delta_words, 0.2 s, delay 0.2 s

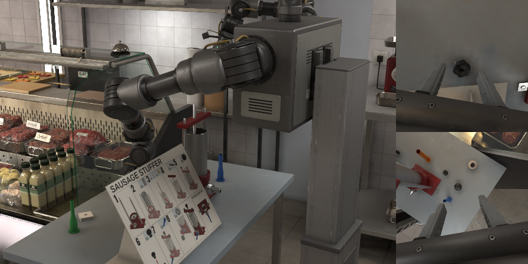R 59 429 2193, -36 93 -11, -30 0 95, 60. L -182 803 1707, 0 100 0, 73 0 68, 58. Base. Camera 842, 0 29 96, 100 0 0

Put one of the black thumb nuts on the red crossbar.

R right 0 L down 23 away 1 cw 1 B500500500
